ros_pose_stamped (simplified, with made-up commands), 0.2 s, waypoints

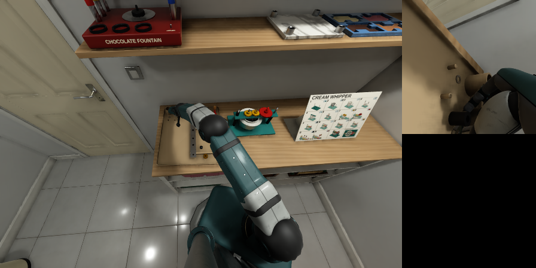R 504 629 28, 45 -3 -89, 6 100 0, 13, tips 15 27 124, 15 68 125, 6 43 74. Base. Head 26 58. Camera 2 203 782, 48 23 -85, 43 -90 0
pose: {position: {x: 0.5041, y: 0.6289, z: 0.0275}, orientation: {x: 0.027, y: 0.972, z: -0.009, w: 0.233}}
gripper: {position: 0.0133}
thumb: {thumb_x: 0.0152, thumb_y: 0.0273, thumb_z: 0.1242}
index: {index_x: 0.0152, index_y: 0.0678, index_z: 0.1252}
middle: {middle_x: 0.0063, middle_y: 0.0433, middle_z: 0.0740}
base: {forward: 0.0000, left: 0.0000, turn_left: 0.000}
head: {pan: 0.446, tilt: 1.012}

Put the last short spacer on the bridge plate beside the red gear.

pose: {position: {x: 0.5040, y: 0.6290, z: 0.0276}, orientation: {x: 0.027, y: 0.972, z: -0.008, w: 0.232}}
gripper: {position: 0.0079}
thumb: {thumb_x: 0.0152, thumb_y: 0.0313, thumb_z: 0.1242}
index: {index_x: 0.0152, index_y: 0.0638, index_z: 0.1252}
middle: {middle_x: 0.0063, middle_y: 0.0433, middle_z: 0.0742}
head: {pan: 0.444, tilt: 1.011}
